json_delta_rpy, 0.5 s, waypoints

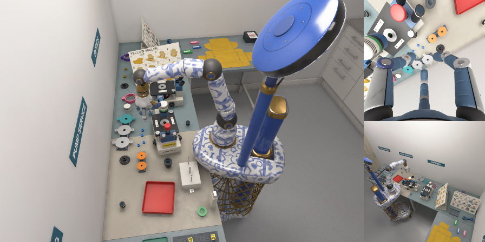R 490 73 1156, 1 3 -100, 72 70 3, 42, tips 0 -29 147, 25 15 147, -25 14 147. Base. Camera 110 885 2093, 14 -65 -75, -98 -22 0

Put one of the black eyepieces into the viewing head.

{"arm": {"position": {"x": 19.2, "y": 194.8, "z": -51.4}, "rotation": {"roll": -0.4, "pitch": -1.3, "yaw": 23.0}, "thumb": {"thumb_x": 0.0, "thumb_y": -0.2, "thumb_z": 0.1}, "index": {"index_x": 0.3, "index_y": -0.2, "index_z": 0.3}, "middle": {"middle_x": -0.3, "middle_y": 0.2, "middle_z": 0.1}}, "base": {"forward": 0.2, "left": 0.1, "turn_left": 0.0}}
